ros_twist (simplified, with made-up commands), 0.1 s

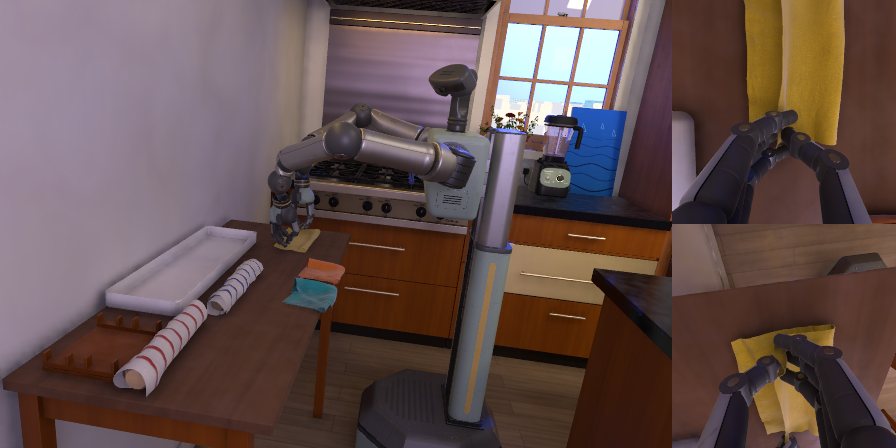R 571 -98 36, -9 7 -99, -99 4 10, 0, tips 0 -7 146, 23 -2 144, 0 9 149, -23 0 144. L 584 108 34, -7 -35 -93, -100 8 4, 0, tips 0 5 144, 23 6 144, 0 -9 150, -23 2 144. Base. Camera 232 1675 545, 11 -96 -27, -99 -14 8

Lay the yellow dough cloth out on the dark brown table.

right_twist: {linear: {x: 0.015, y: -0.001, z: -0.003}, angular: {x: 0.00, y: 0.00, z: 0.00}}
right_gripper: {position: 0.000}
right_thumb: {thumb_x: 0.000, thumb_y: 0.000, thumb_z: 0.000}
right_index: {index_x: 0.000, index_y: 0.000, index_z: 0.000}
right_middle: {middle_x: 0.000, middle_y: 0.000, middle_z: 0.000}
right_ring: {ring_x: 0.000, ring_y: 0.000, ring_z: 0.000}
left_twist: {linear: {x: 0.000, y: 0.000, z: 0.000}, angular: {x: 0.00, y: 0.00, z: 0.00}}
left_gripper: {position: 0.000}
left_thumb: {thumb_x: 0.000, thumb_y: 0.000, thumb_z: 0.000}
left_index: {index_x: 0.000, index_y: 0.000, index_z: 0.000}
left_middle: {middle_x: 0.000, middle_y: 0.000, middle_z: 0.000}
left_ring: {ring_x: 0.000, ring_y: 0.000, ring_z: 0.000}
cmd_vel: {linear: {x: 0.000, y: 0.000}, angular: {z: 0.00}}
